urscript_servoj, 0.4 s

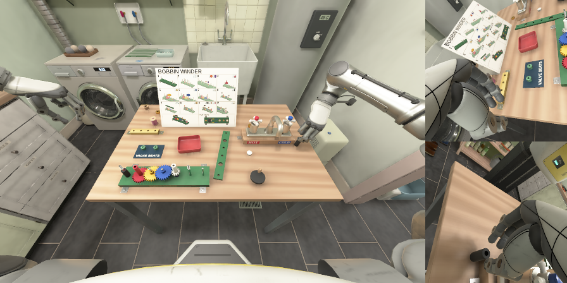R joints 56 69 -47 86 122 -106 -122, 567 -396 64, 10 19 -98, -88 47 0, 25, tips 15 30 134, 26 71 135, 6 71 135, -11 43 72. L joints 21 102 -10 106 126 -66 -38, 517 485 203, 0 0 -100, -58 82 0, 23, tips 15 -31 134, 26 -70 135, 7 -70 135, -10 -43 71. Torso joints 634. Base. Head 0 48. Camera 133 0 511, 67 0 -75, 0 -100 0
servoj([0.9848, 1.2067, -0.8222, 1.5051, 2.1327, -1.8568, -2.1234]) # right
rq_move(193) # right
set_thumb([0.015, 0.030, 0.134]) # right
set_index([0.026, 0.071, 0.135]) # right
set_middle([0.006, 0.071, 0.135]) # right
set_ring([-0.011, 0.043, 0.072]) # right
servoj([0.3665, 1.7718, -0.1780, 1.8532, 2.2039, -1.1502, -0.6660]) # left
rq_move(199) # left
set_thumb([0.015, -0.031, 0.134]) # left
set_index([0.026, -0.070, 0.135]) # left
set_middle([0.007, -0.070, 0.135]) # left
set_ring([-0.010, -0.043, 0.071]) # left
set_torso([0.634])
set_base([0.000, 0.000, 0.0000])
set_head([-0.0008, 0.8381])

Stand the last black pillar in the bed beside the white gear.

servoj([0.9631, 1.1928, -0.8270, 1.4972, 2.1102, -1.8409, -2.1417]) # right
set_thumb([0.016, 0.030, 0.134]) # right
set_ring([-0.011, 0.043, 0.071]) # right
servoj([0.3676, 1.7709, -0.1785, 1.8536, 2.2030, -1.1508, -0.6656]) # left
set_thumb([0.015, -0.030, 0.134]) # left
set_middle([0.007, -0.070, 0.136]) # left
set_base([0.000, 0.000, -0.0004])
set_head([-0.0022, 0.8381])
